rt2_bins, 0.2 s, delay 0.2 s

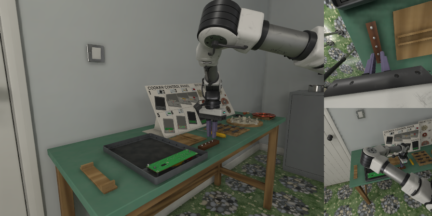R 610 -206 51, 0 1 -100, 90 -44 0, 14. Base. Camera 529 595 299, 36 -92 -16, -93 -37 -2

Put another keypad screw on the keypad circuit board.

0 128 128 128 128 128 128 222 128 128 128
